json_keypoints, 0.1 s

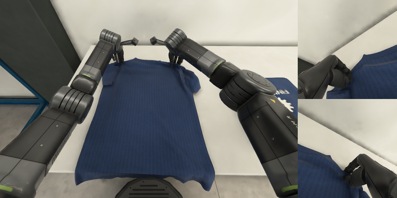R 749 -136 30, 5 -2 -100, 93 -37 5, 1, tips 14 35 125, 21 51 126, 5 51 125, -13 47 121, -27 49 110. L 782 161 28, 9 1 -100, -98 -15 -9, 0, tips 14 -37 125, 21 -49 125, 3 -48 125, -13 -47 122, -27 -49 109. Base. Head 0 43. Camera 155 0 464, 61 0 -79, 0 -100 0
{"right": {"points": [743.0, -133.3, 149.4, 739.3, -131.8, 29.0, 758.3, -139.3, 30.1], "thumb": [14.4, 35.3, 124.8], "index": [21.1, 50.7, 125.8], "middle": [5.1, 50.9, 125.4], "ring": [-12.7, 47.0, 121.3], "little": [-27.1, 49.0, 109.5]}, "left": {"points": [770.5, 160.0, 147.2, 771.9, 159.4, 26.8, 791.6, 162.5, 28.6], "thumb": [13.9, -36.5, 124.6], "index": [20.9, -48.9, 125.2], "middle": [3.4, -48.3, 124.9], "ring": [-12.6, -47.1, 122.0], "little": [-27.1, -49.2, 109.3]}, "base": [0.0, 0.0, 0.000], "head": [-0.001, 0.753]}

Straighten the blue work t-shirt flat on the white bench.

{"right": {"points": [745.8, -134.9, 164.5, 750.7, -136.6, 44.2, 769.5, -143.1, 46.7], "thumb": [18.3, 67.2, 110.3], "index": [19.0, 31.3, 116.7], "middle": [5.1, 42.4, 120.6], "ring": [-12.6, 47.6, 121.1], "little": [-27.9, 49.9, 109.5]}, "left": {"points": [765.7, 160.0, 160.0, 775.4, 160.5, 40.0, 794.9, 163.5, 43.3], "thumb": [18.5, -67.7, 110.5], "index": [19.5, -32.0, 117.2], "middle": [4.3, -41.2, 120.7], "ring": [-12.6, -47.8, 121.9], "little": [-27.1, -49.1, 109.3]}, "base": [-0.2, 0.0, 0.000]}
